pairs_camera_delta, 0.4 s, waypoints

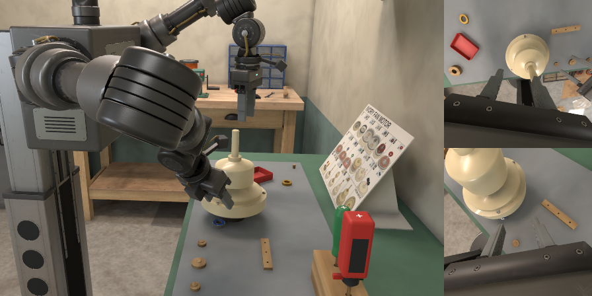R -7 122 899, 36 58 73, 80 21 -56, 50. L 65 -90 1015, -1 95 32, -40 29 -87, 53. Base. Camera 539, 2 -95 -32

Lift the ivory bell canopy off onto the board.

R: position x=-41 y=+48 z=+43 rotation rx=+10.5 ry=+3.0 rz=-7.7 | L: position x=-25 y=-5 z=-33 rotation rx=-0.4 ry=+9.2 rz=+3.0 | base forward=+0 left=+0 turn_left=+0.0
